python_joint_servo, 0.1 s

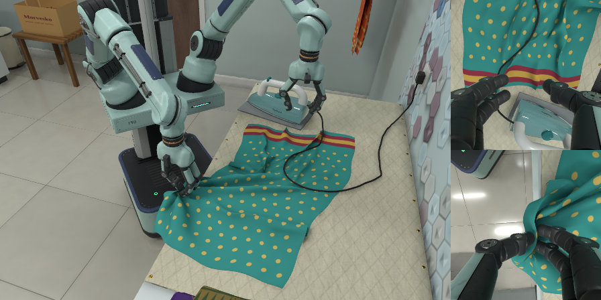R joints -18 46 -12 84 -31 64 -37, 663 -144 749, 1 0 -100, 79 61 1, 0, tips 0 4 172, 15 27 176, -15 22 177. L joints 5 26 3 85 -47 83 39, 611 340 881, -1 0 -100, -54 -84 1, 56, tips 0 40 176, 15 -38 178, -15 -39 178. Torso joints 326. Camera 1409 -350 1492, -70 35 -62, 45 89 -1
right.servo_j([-0.306, 0.801, -0.206, 1.465, -0.546, 1.113, -0.653])
right.gripper.move(0.000)
right.move_thumb(0.000, 0.004, 0.172)
right.move_index(0.015, 0.027, 0.176)
right.move_middle(-0.015, 0.022, 0.177)
left.servo_j([0.088, 0.457, 0.047, 1.484, -0.815, 1.452, 0.685])
left.gripper.move(0.056)
left.move_thumb(0.000, 0.040, 0.176)
left.move_index(0.015, -0.038, 0.178)
left.move_middle(-0.015, -0.039, 0.178)
torso.move(0.326)

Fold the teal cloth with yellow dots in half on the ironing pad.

right.servo_j([-0.310, 0.764, -0.213, 1.540, -0.540, 1.067, -0.620])
right.move_thumb(0.000, 0.019, 0.163)
right.move_index(0.015, 0.014, 0.172)
right.move_middle(-0.015, 0.002, 0.170)
left.servo_j([0.088, 0.472, 0.053, 1.462, -0.814, 1.451, 0.656])
left.move_thumb(0.000, 0.041, 0.176)
left.move_index(0.015, -0.039, 0.178)
left.move_middle(-0.015, -0.040, 0.178)
